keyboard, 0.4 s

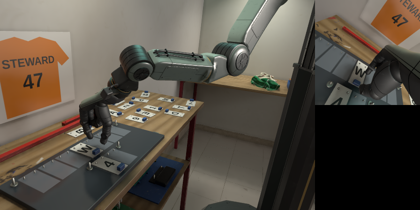R -165 312 579, -1 100 0, -87 0 49, 18, tips 19 30 149, 20 82 150, 8 52 89, -14 49 80. Base. Camera 381, 2 33 94, 100 -6 0

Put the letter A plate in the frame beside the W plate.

> d4 r4 w88 e1 x1
